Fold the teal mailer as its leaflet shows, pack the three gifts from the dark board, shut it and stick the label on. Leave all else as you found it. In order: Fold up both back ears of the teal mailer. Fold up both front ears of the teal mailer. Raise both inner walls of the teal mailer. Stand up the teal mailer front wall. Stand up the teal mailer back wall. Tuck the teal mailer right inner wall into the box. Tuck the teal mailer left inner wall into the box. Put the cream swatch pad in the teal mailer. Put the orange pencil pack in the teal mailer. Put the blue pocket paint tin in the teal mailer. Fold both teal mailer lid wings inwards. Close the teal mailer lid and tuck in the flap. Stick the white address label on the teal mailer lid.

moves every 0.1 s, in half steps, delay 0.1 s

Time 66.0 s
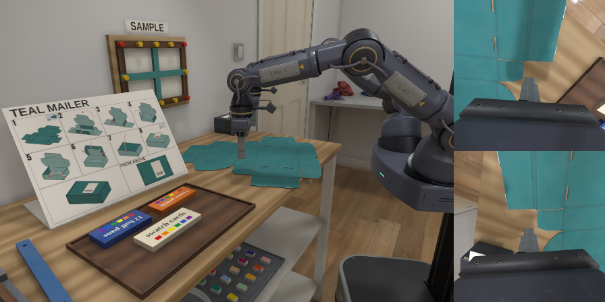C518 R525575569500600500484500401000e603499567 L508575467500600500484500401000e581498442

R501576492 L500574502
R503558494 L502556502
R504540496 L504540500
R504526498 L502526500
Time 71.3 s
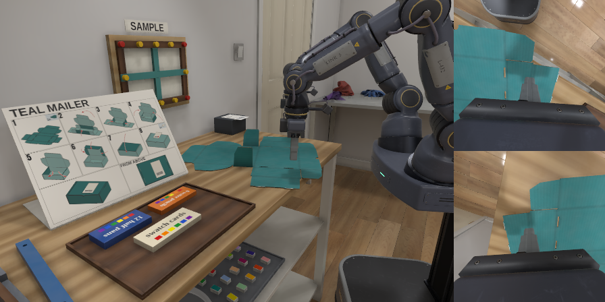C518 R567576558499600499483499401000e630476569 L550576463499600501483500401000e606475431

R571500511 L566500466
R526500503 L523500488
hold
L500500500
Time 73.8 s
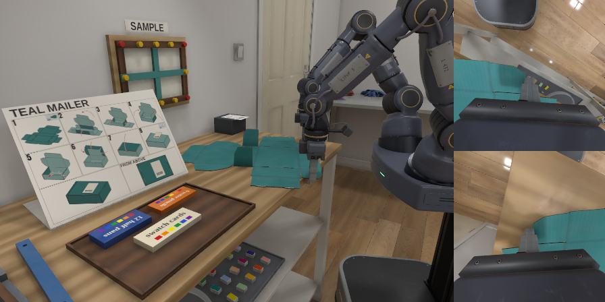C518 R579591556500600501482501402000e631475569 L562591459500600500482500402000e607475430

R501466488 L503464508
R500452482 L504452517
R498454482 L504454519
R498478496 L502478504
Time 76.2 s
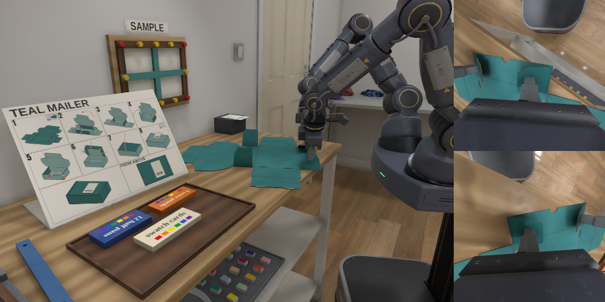C518 R574586525494593463484463409000e629478574 L567586489507593536484537408000e604477427

R502502498498500500500 L502502500502500500500
R505472513514500497500 L499472486486500503500
R509446531531500495500 L497448468471500505500
R511442551541500494500 L495442449459500508500
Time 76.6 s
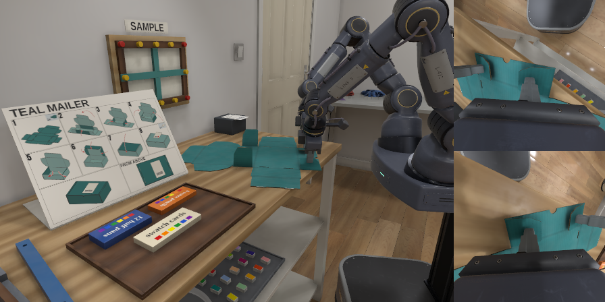C518 R574586525494592462484462409000e629478574 L567586489507592537484538409000e604478426

R511454567545500493500 L489454435455500507500
R499470586539500492500 L470470421461500506500
R484484597529500495500 L451484413471500505500
R467496607516500498500 L431494411483500504500
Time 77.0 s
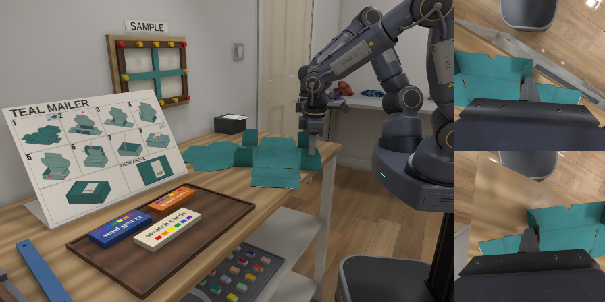C518 R575576539498600490483490402000e636472567 L564576476502600510482510402000e613472430

R454500614508500499500 L419500409492500501500
R450502614 L414502413496500500500
R448502613504500500500 L413502411496500502500
R448502613 L413502411
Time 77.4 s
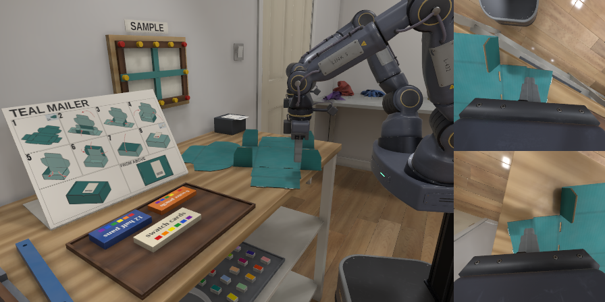C518 R566576562500600498483498402000e632475571 L547576457501600502482502402000e607475428

R453500604504500500500 L422500418498500502500
R471500567 L451500447
L482498480
R502498500
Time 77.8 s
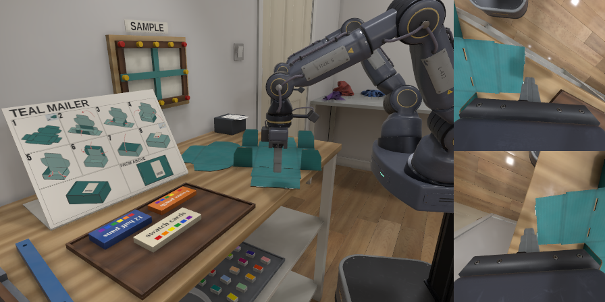C518 R556576583500600500483500402000e626481576 L531576441500600500482500402000e600481425

L504498500
hold
hold
hold
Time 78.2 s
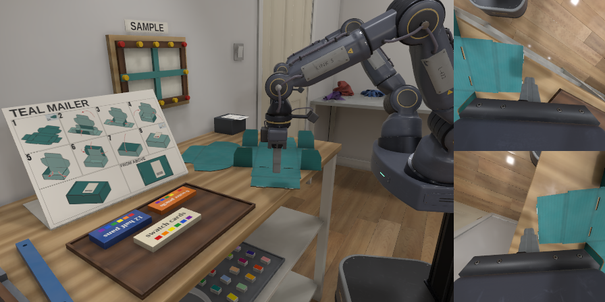C518 R556576583500600500483500402000e626481576 L531576441500600500482500402000e600481425

R496526498 L504526504500498500500
R492554495500498500500 L505554509500496500500
R492562495 L505564509e474522499
R494550497500498500500 L505552507
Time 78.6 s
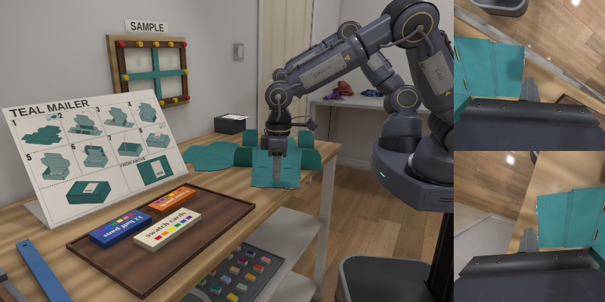C518 R555584582500600500483500401000e623484577 L532583442500600500484500401000e597483426

R498536498 L506536503
R500524498 L504522502
R501510492 L503510508
R499502486 L503504514
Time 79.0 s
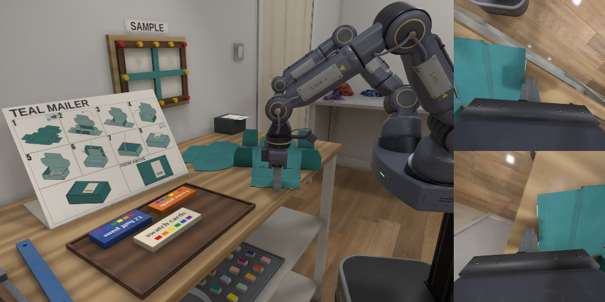C518 R554591582500600500484500401000e619487577 L532591443500600500484500401000e594486426

R499500486 L503500512
R499498490 L503498508
R501484494 L503484506
R501468492 L503468508
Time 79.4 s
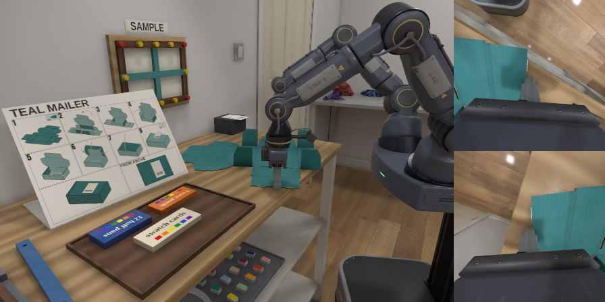C518 R554591580500600500484501401000e619487576 L533591444500600500484500401000e594486427

R499458486 L505456515
R498456480 L504454521
R497454472 L505456529
R497462472 L505464529502500500500
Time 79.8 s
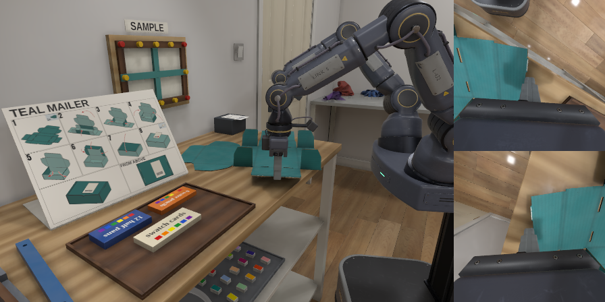C518 R554582578500600501484501401000e621484575 L533582446500600499484499401000e597483427

R501488494 L501488506
R504520522 L498520478
R505552531 L497552470
R506564523e480530522 L498564476
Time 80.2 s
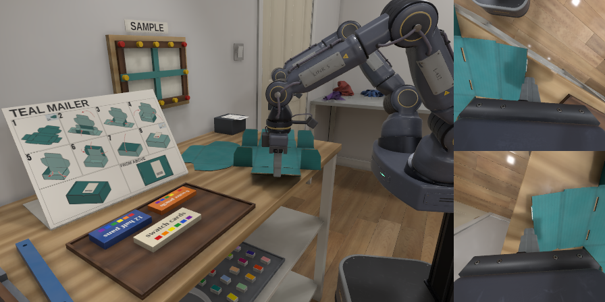C518 R554583579500600501484501401000e622483575 L533583445500600499484499401000e598482427

R504546504 L501544494
R501514490 L503514508
R499478486 L505480515
R501458488 L505460513
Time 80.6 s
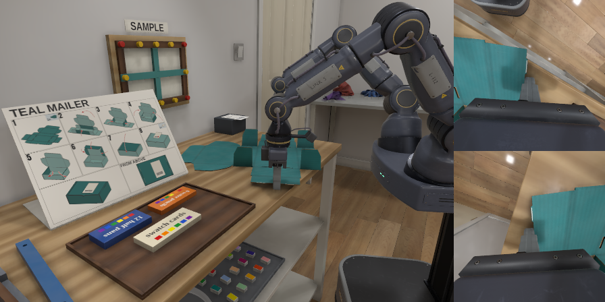C518 R554590580500600500484500401000e619487577 L533590445500600500484500401000e594486427

R500446482 L504446517
R498442476 L504440522
R495442467 L507440533
R494442461 L508440539
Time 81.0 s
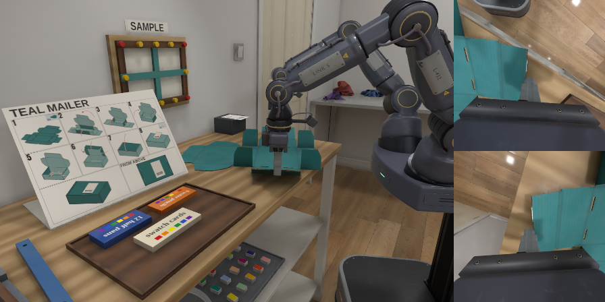C518 R554579576500600501484501401000e622483575 L533579448500600499484499401000e598482428

R495442453 L509442547
R493444447 L509444553
R494452441 L510452557
R493460435 L512458564
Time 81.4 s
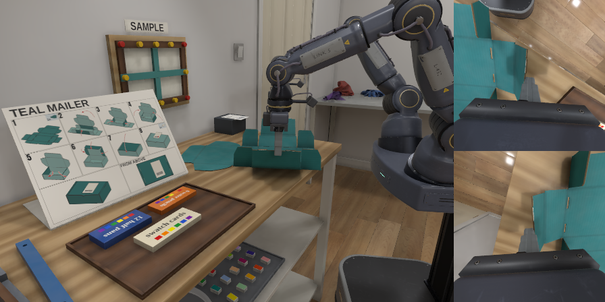C518 R552568567500600501484501401000e625480571 L535568458500600499484499401000e602479431

R491470431 L513470570
R491480429498500500500 L513482574502500500500
R490494425490500501500 L512494576510500499500
R490506421481500504500 L514504580518500498500
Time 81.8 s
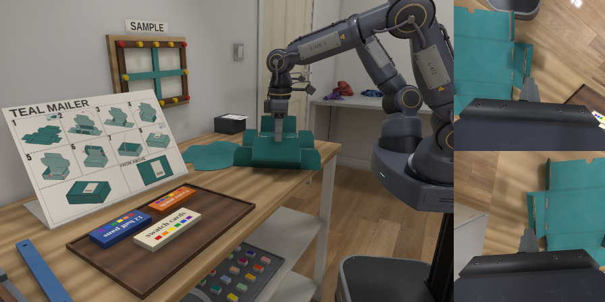C518 R550562552500600499484499401000e624478566 L537562472500600501484501401000e602477436

R490518425478500504500 L514516576522500496500
R491524427476498504500 L515524574524500496500
R492530437479500504500 L512530562521500496500
R495526455488500503500 L508526543512500499500
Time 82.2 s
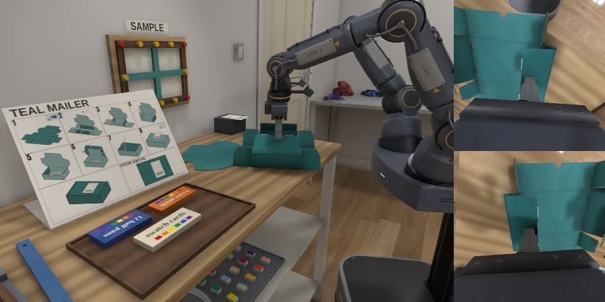C518 R547566537497599484484483403000e621480564 L540566488503599516485516403000e600479438

R502496498500500500500 L502498502500500502500
R508466539510500497500 L496466461490500503500
R513458566516500498500 L493458433486500503500
R515470574516500498500 L490470425484500502500
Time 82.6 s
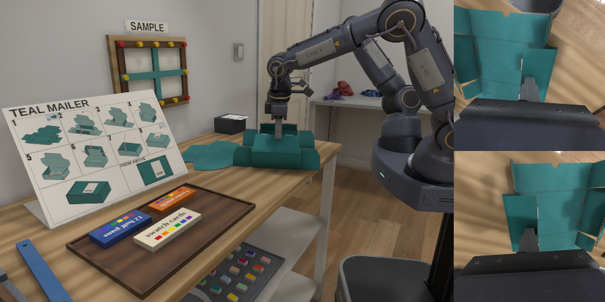C518 R548564539498599485484485402000e621480564 L539564486502599514484515402000e600479438

R512480580514500497500 L488480420484500502500
R514488582514500497500 L488486418486500503500
R514494580512500499500 L490494419488500501500
R515494572510500499500 L491496427490498501500
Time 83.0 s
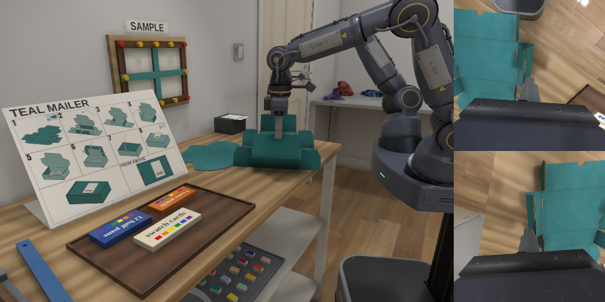C518 R550560555500600496484496401000e625478567 L536560469500600504484504401000e603477435

R508472541 L496472459
R503452510504500500500 L501452490496500502500
R503462494 L504462504
L502484504
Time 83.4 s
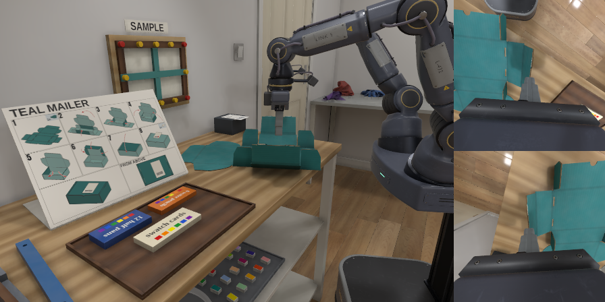C518 R551554562500600500484500401000e628477568 L535554462500600500484500401000e605476432

R500498498
hold
hold
R502498500
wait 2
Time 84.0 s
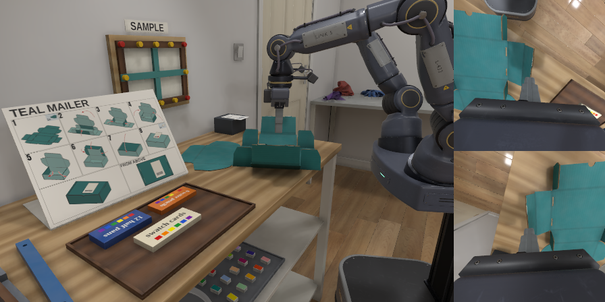C518 R551553562500600500484500401000e628477568 L535554462500600500484499401000e606476433

R497500474500474500540 L517500514500528500540
R494500445500446500540 L531500529500556500540
R493500433500434500540 L537500536500566500540
R493500435500434500540 L537500536500566500540
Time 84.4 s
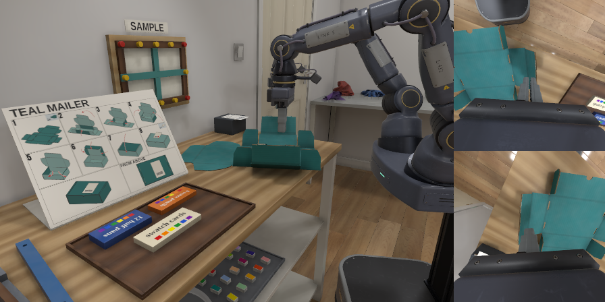C518 R550554555500600500509500400005e626477567 L539554466500600500460499408010e607475432

R491500435500434500540 L537500536500568500540
R491502433500434500540 L537500534500568500540
R491510429498436502540 L539506534502568500535
R489518427493438505535 L539512530502566500500
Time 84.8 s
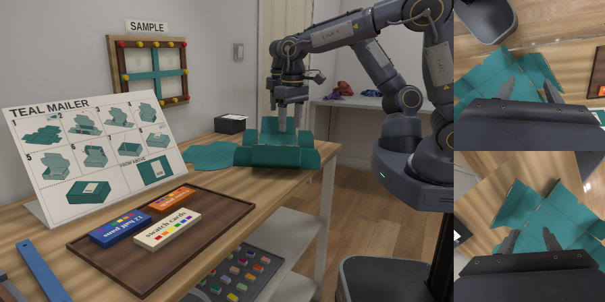C518 R548554541500600500554500416063e622479564 L547554474499600500421500439068e609474431

R486534420487440509500 L544522523504566500500
R483550414481444512500 L549530517506566501500
R481562406475446513500e459538512 L551538513508566501500
R484566404473446513500 L551540511510566499500
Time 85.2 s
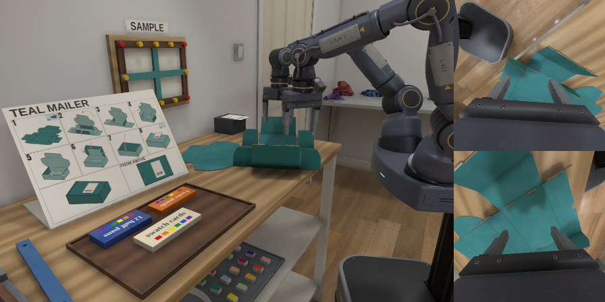C518 R544563523496599488585498447091e616483562 L556560478500600504401500483081e611473428

R483568406472448515500 L553542509510566499500
R485564412472452515500 L549540509508560501500
R492538445481470508500 L532524505506538501500
R498514480
